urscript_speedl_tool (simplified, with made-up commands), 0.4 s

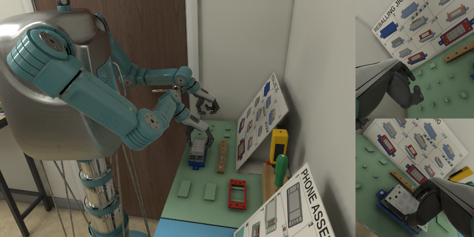R 57 564 884, 2 100 -1, 97 -2 -22, 50, tips 14 9 124, 21 74 125, 4 75 125. L 112 538 1097, 1 100 -1, -100 1 -4, 8, tips 18 -31 106, 18 -64 108, 6 -43 74. Base. Camera 624, -3 45 89, 100 6 0

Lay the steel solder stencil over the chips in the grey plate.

right: speedl(in_tool([0.003, -0.001, 0.015, 0.00, 0.00, 0.00]), a=5)
right: rq_move(160)
right: set_thumb([0.000, 0.000, 0.000])
right: set_index([0.000, 0.000, 0.000])
right: set_middle([0.000, 0.000, 0.000])
left: speedl(in_tool([0.000, 0.000, 0.000, 0.00, 0.00, 0.00]), a=5)
left: rq_move(234)
left: set_thumb([0.000, 0.000, 0.000])
left: set_index([0.000, 0.000, 0.000])
left: set_middle([0.000, 0.000, 0.000])
set_base([0.000, 0.000, 0.000])
